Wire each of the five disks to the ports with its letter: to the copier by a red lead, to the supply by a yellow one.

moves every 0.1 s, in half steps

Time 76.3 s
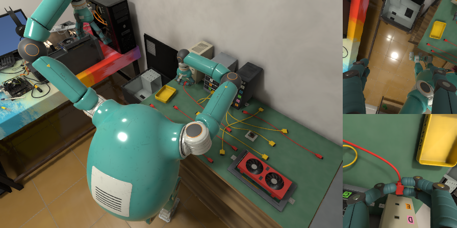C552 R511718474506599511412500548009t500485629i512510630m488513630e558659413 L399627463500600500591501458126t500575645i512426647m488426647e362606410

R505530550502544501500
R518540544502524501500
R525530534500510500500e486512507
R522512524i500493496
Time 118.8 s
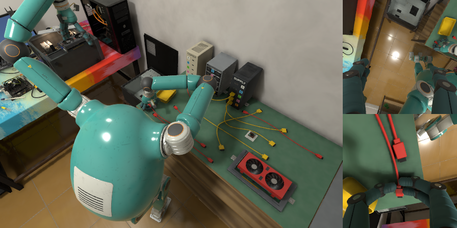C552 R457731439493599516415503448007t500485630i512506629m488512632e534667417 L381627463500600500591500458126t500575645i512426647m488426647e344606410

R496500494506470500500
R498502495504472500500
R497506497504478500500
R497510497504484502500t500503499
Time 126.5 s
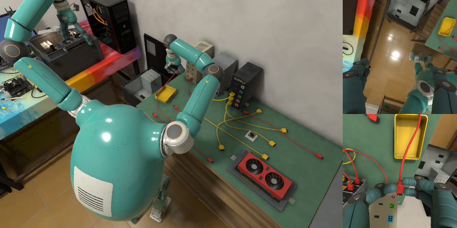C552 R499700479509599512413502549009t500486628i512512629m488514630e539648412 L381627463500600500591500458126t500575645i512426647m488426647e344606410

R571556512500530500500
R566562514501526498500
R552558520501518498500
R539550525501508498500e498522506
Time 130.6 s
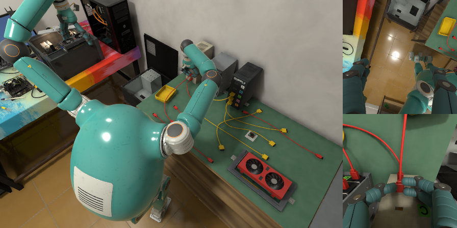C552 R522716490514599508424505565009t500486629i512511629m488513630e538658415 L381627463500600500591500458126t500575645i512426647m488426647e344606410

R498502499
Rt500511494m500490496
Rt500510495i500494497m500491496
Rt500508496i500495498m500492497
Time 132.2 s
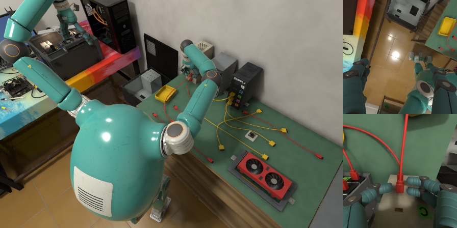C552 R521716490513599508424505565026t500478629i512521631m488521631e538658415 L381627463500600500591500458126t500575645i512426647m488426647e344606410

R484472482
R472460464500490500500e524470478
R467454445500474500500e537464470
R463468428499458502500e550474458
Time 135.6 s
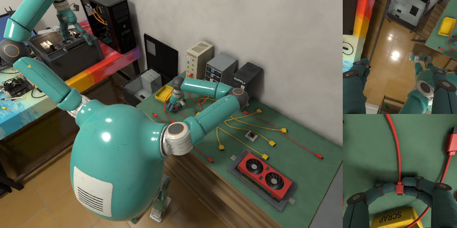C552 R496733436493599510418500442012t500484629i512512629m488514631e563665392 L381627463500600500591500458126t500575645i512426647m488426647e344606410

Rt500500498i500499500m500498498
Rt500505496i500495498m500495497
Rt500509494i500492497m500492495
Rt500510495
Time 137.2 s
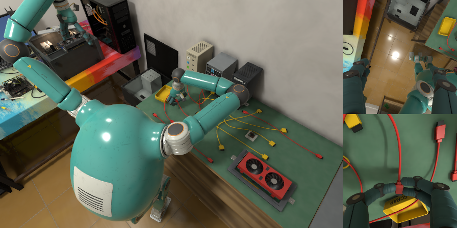C552 R498721441494599511410500456009t500485629i512510629m488512631e563659392 L381627463500600500591500458126t500575645i512426647m488426647e344606410

R523448568502560501500i500494497e482466518
R527458576502568501500
R527462581502568501500
R528466579503568499500
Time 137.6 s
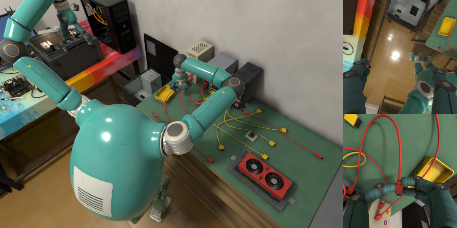C552 R504712458500599513400500505009t500485629i512510629m488512631e558654397 L381627463500600500591501458126t500575645i512426647m488426647e344605410

R528466579503568499500
R528472579503570499500
R529480581503570497500e453486541
R532492579503558497500e451490540
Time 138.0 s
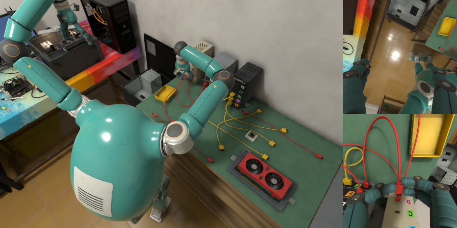C552 R510706476509599512416501554009t500485629i512510629m488512631e549651406 L381627463500600500591501458126t500575645i512426647m488426647e344606410

R536504569503542499500
R536510554503524499500t500509495i500492496m500492496
R530512537501510498500t500511494i500491495m500491495
R519504521t500510495i500492496
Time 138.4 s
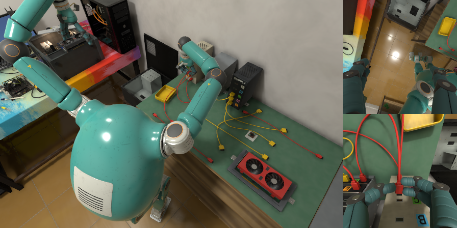C552 R517708487512599511426501567009t500485629i512510629m488512631e541653412 L381627463500600500591501458126t500575645i512426647m488426647e344605410

R510502508t500507496i500494496m500493496
R502500501
hold
Ri500494497m500493497
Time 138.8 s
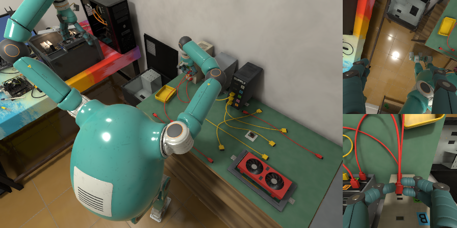C552 R518708487512599512426501567009t500484629i512510629m488512631e541653412 L381627463500600500591500458126t500575645i512426647m488426647e344605410

R501498503499500502500
R504498506497498503500
R505498509497498503500
R507498509
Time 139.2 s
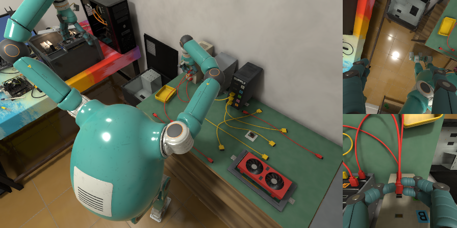C552 R519708489510599510425501566009t500484629i512510629m488512631e540653413 L381627463500600500591500458126t500575645i512426647m488426647e344605410

R508498508
R507500505
R506500507
R508500508
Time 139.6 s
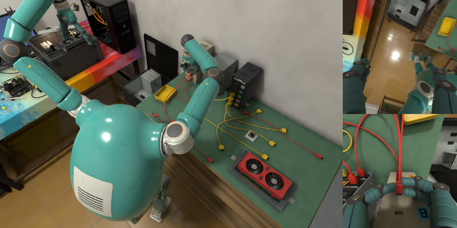C552 R520708490510599510425501566009t500484629i512510629m488512631e539653414 L381627463500600500591500458126t500575645i512426647m488426647e344605410

R508500508t500508496i500493496m500493496
R507500505500500500500t500509495i500492495m500492495
R507500505t500511494i500491495m500491495
hold
hold
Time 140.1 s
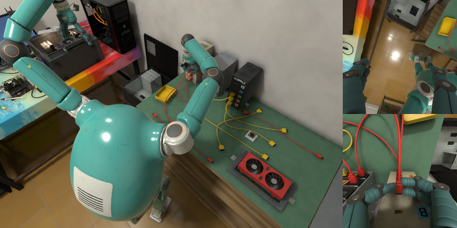C552 R520707490510599509425501566009t500484629i512510629m488512631e538654414 L380626463500600501591500458126t500575645i512426647m488426647e344605410

R510500508
R514500512
R517500516
R519502517
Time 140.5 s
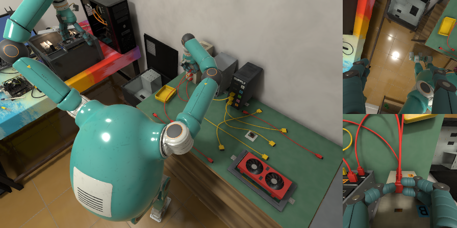C552 R521707491510599509425501566009t500484629i512510629m488511631e537654414 L380626462500600501591500458126t500575645i512426647m488426647e344605410

R520502519t500512493i500492496m500490494
R519502517
R520502519
hold
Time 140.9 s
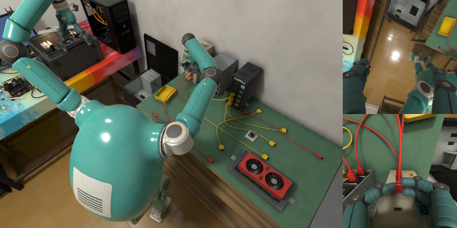C552 R521707491509599509424501566009t500484629i512509629m488511630e537654415 L380626462500600501591500458126t500575645i512426647m488426647e344605410

R516502513
R511502509
R505502504
R502502501
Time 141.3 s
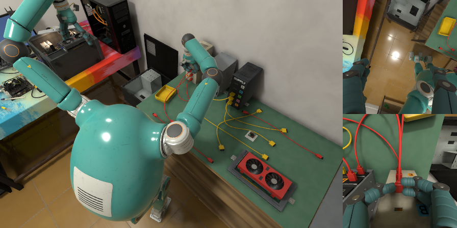C552 R521707491510599510425501566009t500484629i512509629m488511630e538654414 L381626463500600501591500458126t500575645i512426647m488426647e344605410

R501502498
hold
R502500501
Rt500508495i500495498m500493496
Rt500506497i500496499m500494497
Rt500502499i500498499m500498499
Rt500499500i500501500m500501500
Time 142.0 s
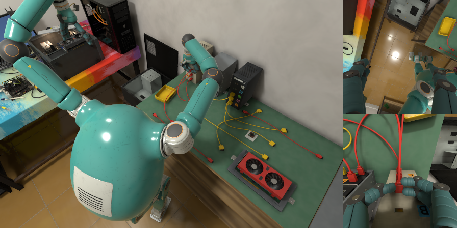C552 R521707491510599510425501566010t500484629i512510629m488512631e538654414 L381627463500600500591500458126t500575645i512426647m488426647e344605410

Rt500498500i500502500m500502500
Rt500497500i500503500m500503500
Rt500496500i500504500m500504500
Rt500494500i500509501m500509500
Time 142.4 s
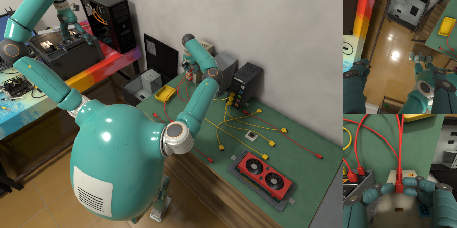C552 R521707491510599510425501566017t500480629i512514629m488515630e538654414 L381627463500600500591500458126t500575645i512426647m488426647e344605410

Rt500497500m500509500
Rm500509500
hold
R498498499t500498500i500503500m500506500
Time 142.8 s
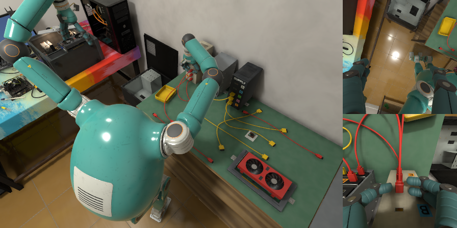C552 R521707491510599510425501566027t500478629i512520630m488524630e538654414 L381627463500600500591500458126t500575645i512426647m488426647e344605410

R489484491
R481468477500502500500m500502500
R483458454500512500500m500497500e527468477
R492458432499526502500e542464461
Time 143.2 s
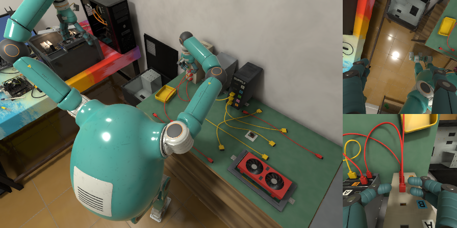C552 R518700483511599509430501571031t500476629i512523630m488526630e541650411 L381627463500600500591500458126t500575645i512426647m488426647e344605410

R511474416499540502500e556474450
R528494408497552501500m500498500
R536504404497556501500
R538506405499558502500
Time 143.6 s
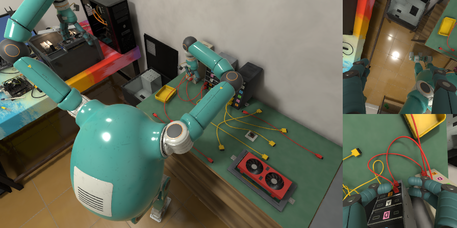C552 R524698463513599505462500592030t500475629i512523630m488523630e555646399 L381627463500600500591500458126t500575645i512426647m488426647e344606410

R540510404499558502500
R539512406497558501500e546492431
R537514407497558501500
R537514407499556502500
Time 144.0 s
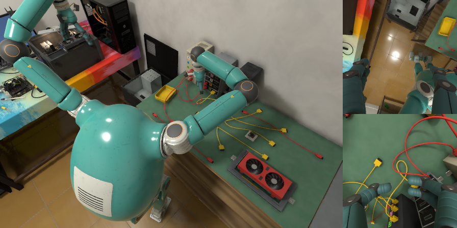C552 R533701442513599499505500600030t500475629i512523630m488523630e566645383 L381627463500600500591500458126t500575645i512426647m488426647e344606410

R539516406499556502500
R539514408499556502500
R539514408497556501500
R539514408498558499500
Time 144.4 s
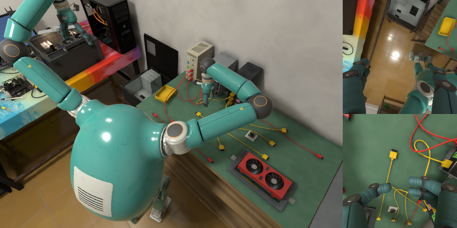C552 R541704421511599494546500589030t500475629i512523630m488523630e573645363 L381627463500600500591500458126t500575645i512426647m488426647e344606410

R539516408500558500500
R539518408499556502500
R539518408499556502500
R538518405500556500500
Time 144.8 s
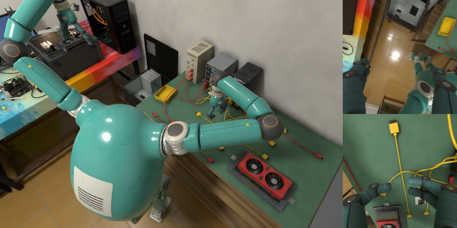C552 R550708400507599490580500560030t500475629i512523630m488523630e575645340 L381627463500600500591500458126t500575645i512426647m488426647e344606410

R536518404500554500500
R532518407498550499500
R523516414498544499500
R516512426500534500500e468502417
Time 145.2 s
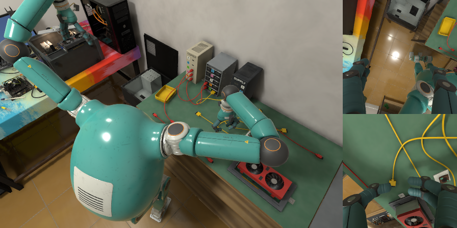C552 R556712380504599488596500528030t500475629i512523630m488523630e570644317 L381627463500600500591500458126t500575645i512426647m488426647e344606410

R510508446500524500500
R505504463500516500500
R501502481
hold
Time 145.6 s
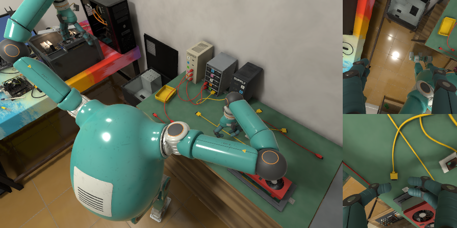C552 R557712373502599488598500518030t500475629i512523630m488523630e565645307 L381627463500600500591500458126t500575645i512426647m488426647e344606410

hold
B499500500
B494502499
R501500498 B486504497
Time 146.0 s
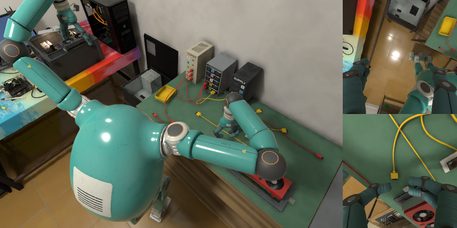C552 R556713372502599488598500518030t500475629i512523630m488523630e564645306 L380627462499600500591501458126t500575645i512426647m488426647e343606409

B485504497
hold
hold
hold
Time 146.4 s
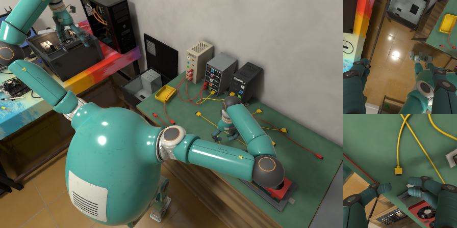C552 R554713368502599488598500518030t500475629i512523630m488523630e561644302 L378627460500600500591501458126t500575645i512426647m488426647e341606406

hold
hold
hold
hold
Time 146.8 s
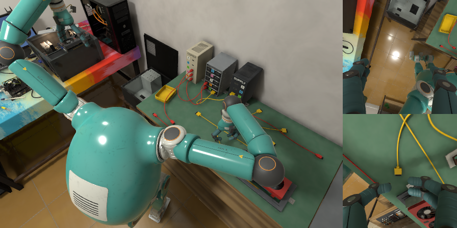C552 R554712368502599488598500518030t500475629i512523630m488523630e562645302 L378627459500600500591500458126t500575645i512426647m488426647e341606406

R503502503t500499500i500502500m500501500
R506502516t500498500m500502500
R513508527i500502500
R511530524
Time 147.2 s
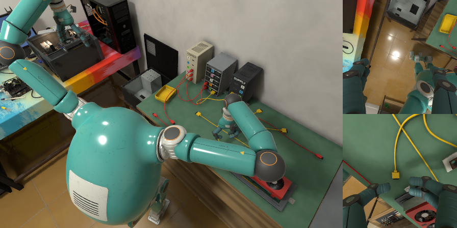C552 R556714372502599488598500518033t500474629i512525630m488525630e563644305 L378627460500600500591500458126t500575645i512426647m488426647e341606406

R505550509
R493546486
R485532470
R489526476
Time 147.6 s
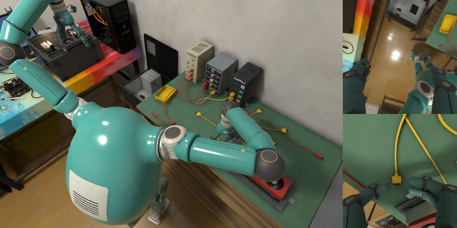C552 R554723369502599488598500518034t500474629i512525630m488525630e563644306 L378627459500600500591500458126t500575645i512426647m488426647e341606406

R498524490
R500514500
hold
hold
hold
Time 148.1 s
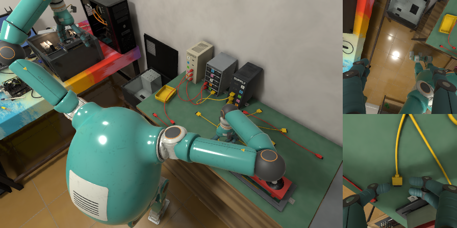C552 R554726369502599488598500518034t500474629i512525630m488525630e563644306 L378627460500600500591500458126t500575645i512426647m488426647e341606406

R494514498500502500500
R490528498500504500500
R492530499500504500500
R496524498
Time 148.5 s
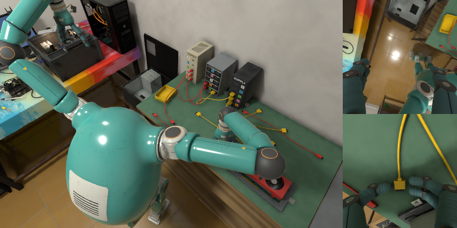C552 R552730368502599488599500516034t500474629i512525630m488525630e564644307 L378627460500600500591500458126t500575645i512426647m488426647e341606406

R501520498
R500514500
R499508502
Rt500500501i500501502
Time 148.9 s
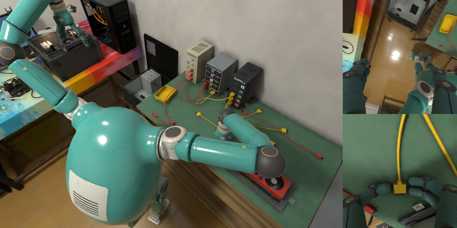C552 R552733368502599488599500515034t500474629i512524629m488525630e565644308 L378627459500600500591500458126t500575645i512426647m488426647e341605406

R500506500499500502500t500509501i500493502m500492500
Rt500513501i500490502m500488500
Ri500490502m500488500
Rt500502501i500493502m500499500
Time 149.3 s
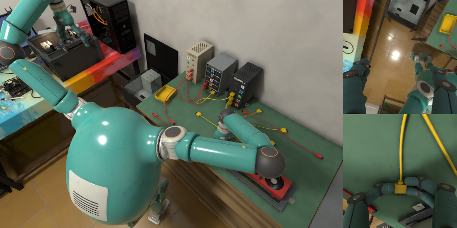C552 R552733368502599488599500515017t500482630i512516630m488518632e565644308 L378627460500600500591500458126t500575645i512426647m488426647e341606406

R500508500t500499498i500502500m500496497
Rt500503495i500500498m500492494
Rt500507494i500498498m500489494
Rm500491496
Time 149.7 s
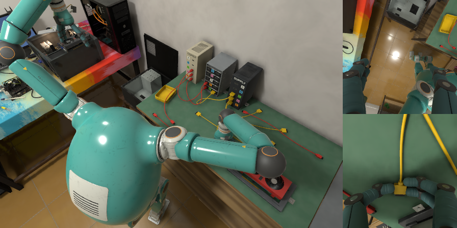C552 R552733368502599488599500515017t500482627i512514627m488518629e565644308 L378627460500600500591500458126t500575645i512426647m488426647e341606406

Rt500510496i500495500m500488496
hold
Rt500510496m500487495
Rt500511496m500486495
hold
R500502500
R500496500
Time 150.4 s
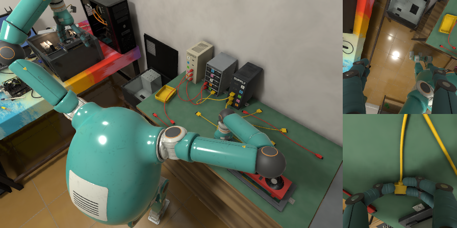C552 R552733368502599488599500515015t500483628i512513628m488518631e565644308 L378627460500600500591500458126t500575645i512426647m488426647e341606406

R500484500
R500464500t500509495i500497499
R505448515500490500500t500507496i500499500m500488495
R515438543500468500500
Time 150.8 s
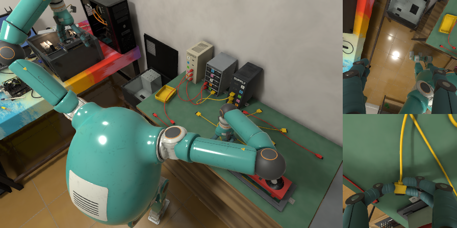C552 R553724371502599488598500522015t500483629i512513629m488518631e564644307 L378626459500600501591500458126t500575645i512426647m488426647e341606406

R521442565500448500500
R519452573500436500500
R516460570498430499500
R513462562498428499500
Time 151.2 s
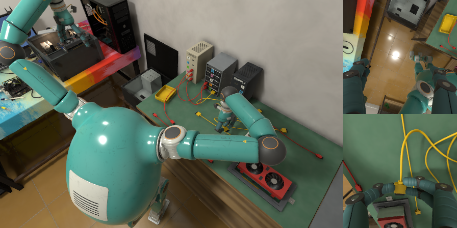C552 R557714386508599490575501566016t500483629i512513629m488517631e569645318 L378627460500600500591501458126t500575645i512426647m488426647e341606406

R513462557500428500500t500509495i500497499m500488494
R511462557501428498500t500508496i500498499
R511464557501428498500
R511464557500426500500t500507496e505494539
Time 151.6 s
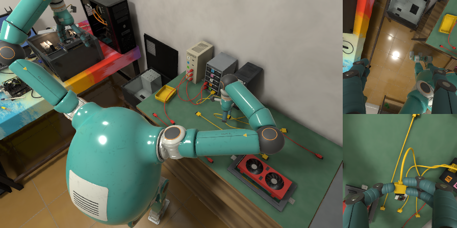C552 R560705399511599496530501596015t500483629i512513629m488517631e571645328 L378627460500600500591501458126t500575645i512426647m488426647e341605406

R512464555500426500500e502488538
R512466555501428498500t500508496e502494536
R511472557501428498500e503498534
R513480557501426498500
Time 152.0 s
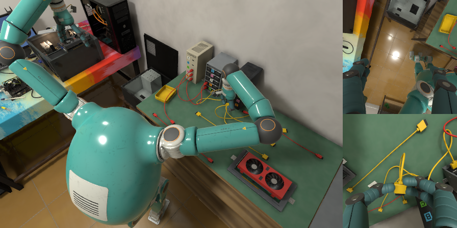C552 R562698412512599503474500597016t500483629i512513629m488517631e572644336 L378627460500600500591500458126t500575645i512426647m488426647e341606406

R513484557501426498500
R515490556501428498500
R519496558501436498500i500499500
R527506559501448498500
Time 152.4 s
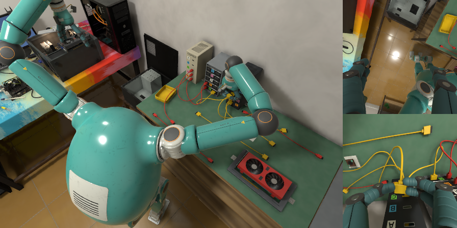C552 R566697425510599509431501572016t500483629i512513629m488517631e572645345 L378627460500600500591501458126t500575645i512426647m488426647e341605406

R531512550500466500500
R530510537500484500500t500507496i500498499
R519504521t500508496
R508502508
